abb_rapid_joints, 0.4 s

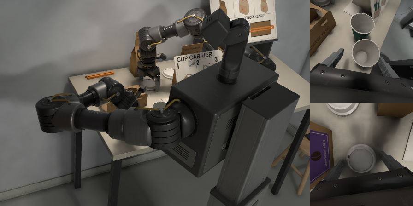R joints 95 16 -129 69 -67 10 55, 614 -289 16, -1 -21 -98, -100 2 0, 106. L joints 74 27 -89 128 -52 -18 -92, 368 -9 91, -1 -64 -76, -100 2 0, 102. Torso joints 689. Base. Camera -492 1005 1191, 50 -62 -60, -71 -70 12
T_ROB_R: MoveAbsJ [94.9,16.3,-128.6,68.7,-66.6,10.5,54.7], vmax, fine, tool0;
T_ROB_R: g_MoveTo 106.5;
T_ROB_L: MoveAbsJ [74.2,27.4,-89.1,128.3,-51.9,-18.0,-92.2], vmax, fine, tool0;
T_ROB_L: g_MoveTo 101.8;
Set_torso [689.3];
Set_base [0.0,0.0,0.0];

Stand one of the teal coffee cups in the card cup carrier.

T_ROB_R: MoveAbsJ [94.8,16.3,-128.6,68.6,-66.6,10.5,54.7], vmax, fine, tool0;
T_ROB_R: g_MoveTo 72.5;
T_ROB_L: g_MoveTo 75.8;
